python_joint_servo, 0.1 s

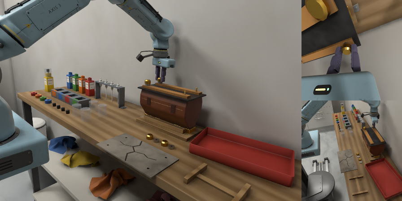R joints 7 47 1 73 -20 72 -16, 678 -71 186, 0 1 -100, 17 98 1, 24. Torso joints 540. Base. Camera -27 -654 350, 72 63 -28, 67 -74 5
arm.servo_j([0.130, 0.813, 0.022, 1.269, -0.353, 1.249, -0.282])
arm.gripper.move(0.024)
torso.move(0.540)
base.move(0.000, 0.000, 0.000)

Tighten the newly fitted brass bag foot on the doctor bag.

arm.servo_j([0.068, 0.832, -0.106, 1.236, -0.251, 1.271, 0.141])
arm.gripper.move(0.000)
